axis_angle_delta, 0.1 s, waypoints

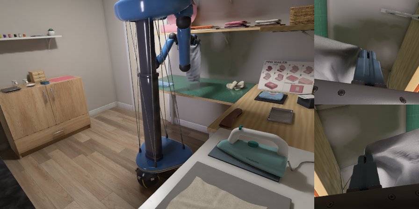R 568 -67 1264, 94 0 -34, -34 0 -94, 2. L 568 92 1264, 94 -1 -34, 34 0 94, 2. Base. Camera -1202 -1039 1380, 70 62 -36, 65 -76 -6

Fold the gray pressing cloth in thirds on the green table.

right position: 0.0 -0.1 -0.1; rotation: 0.92 -0.37 0.09 0.1; gripper: 0.5
left position: 0.0 -0.1 0.0; rotation: 0.47 0.88 0.12 0.2; gripper: 0.4
base: 0.1 5.4 0.0
